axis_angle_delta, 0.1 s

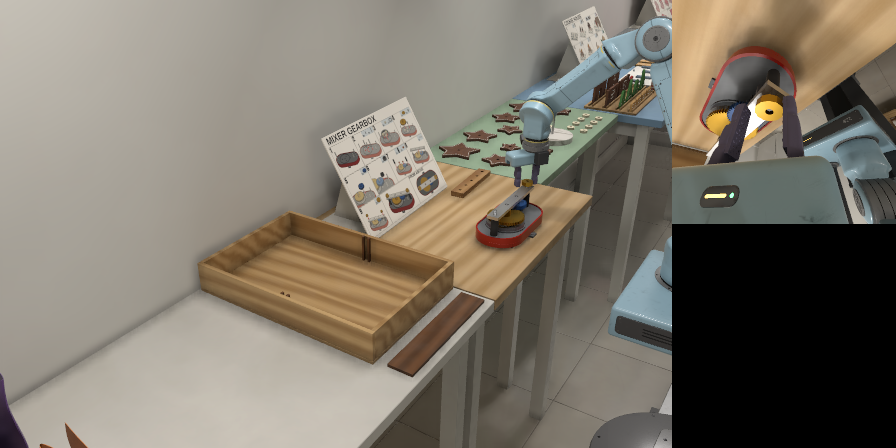R 501 -73 957, 0 0 -100, -59 -81 0, 40. Base. Camera -121 1568 1702, 56 -70 -46, -79 -61 -4

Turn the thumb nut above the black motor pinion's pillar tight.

position: 0.1 0.2 0.1; gripper: 2.0
base: 0.0 0.0 0.0
